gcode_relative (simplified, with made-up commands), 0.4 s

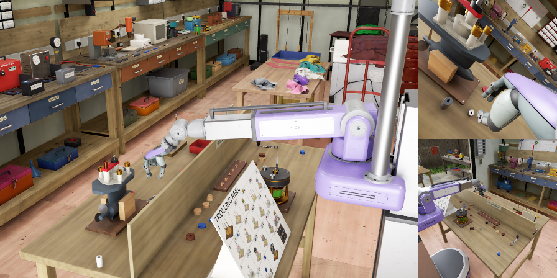R 783 129 121, 0 0 -100, 100 6 0, 28, tips 15 26 122, 24 68 123, 6 69 123, -8 31 79, -18 32 70. Base. Camera -8 1579 907, 33 -87 -36, -93 -36 0

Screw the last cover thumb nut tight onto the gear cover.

G91 G1 X3.8 Y-4.6 Z-18.4 A0.1 B-0.1 C16.2 S27.7
